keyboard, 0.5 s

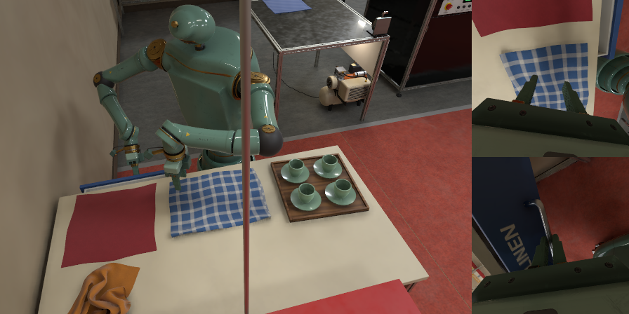R -456 1072 984, 14 76 -63, -18 64 74, 10. L -211 848 772, -1 100 1, 18 -1 98, 50. Base. Camera 1774, -2 69 72, 100 2 0

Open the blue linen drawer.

R> a12 w48 x10
